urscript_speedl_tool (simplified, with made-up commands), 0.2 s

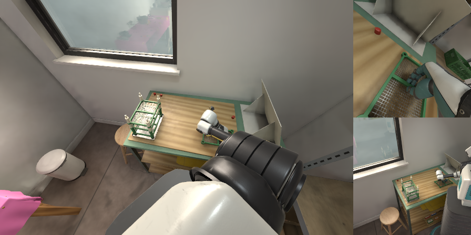R 286 716 405, 0 100 0, 98 0 -21, 6, tips 14 36 125, 24 57 126, 7 57 126, -10 40 61, -21 40 55. Base. Head -40 52. Camera 754, 0 78 62, 100 0 0

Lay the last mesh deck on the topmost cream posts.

speedl(in_tool([0.040, -0.075, -0.053, 0.00, 0.01, -0.38]), a=5)
rq_move(255)
set_thumb([0.000, 0.000, 0.000])
set_index([0.000, 0.000, 0.000])
set_middle([0.000, 0.000, 0.000])
set_ring([0.000, 0.000, -0.006])
set_little([-0.001, -0.001, -0.005])
set_base([0.000, 0.000, 0.00])
set_head([0.00, 0.00])
